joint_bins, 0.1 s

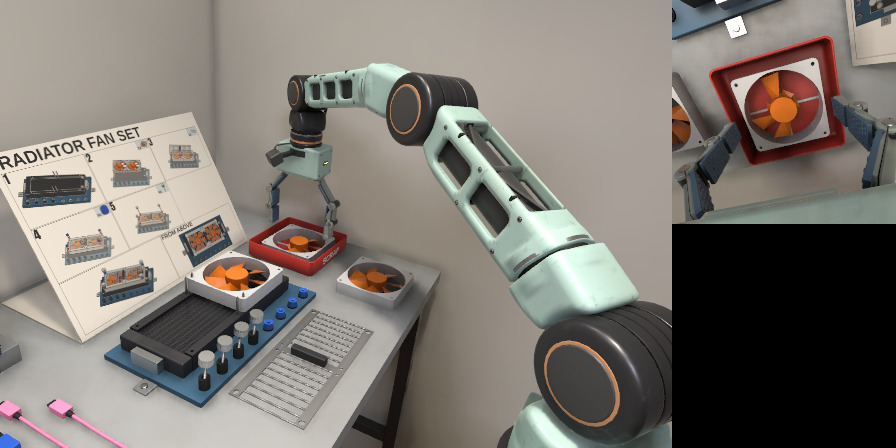R joints 27 59 5 44 -4 77 58, 639 -292 63, 0 0 -100, 99 14 0, 123. Torso joints 234. Base. Camera 54 441 505, 51 -75 -42, -80 -59 9

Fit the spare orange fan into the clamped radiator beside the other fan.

132 124 136 132 122 129 130 227 129 128 128 128
